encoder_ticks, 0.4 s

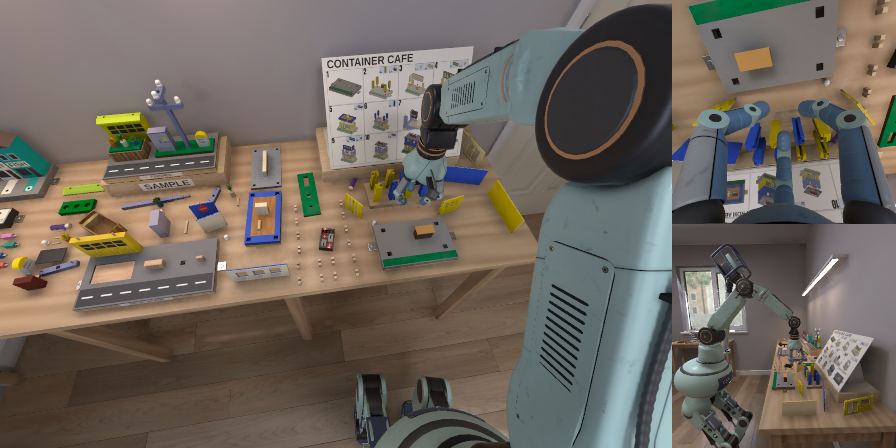R joints -4 27 95 0 48 -58, 498 41 882, -1 2 -100, 48 88 1, 38, tips 0 -27 146, 24 13 146, -23 13 146. Torso joints 214. Base. Camera 45 213 1448, 54 2 -84, 4 -100 0
2001,2350,3132,2050,2598,1393,38,0,-27,146,24,13,146,-23,13,146,214,0,0,2048

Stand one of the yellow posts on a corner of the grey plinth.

1945,2421,2990,2030,2667,1842,38,0,-27,146,24,13,146,-23,14,146,214,0,0,2048
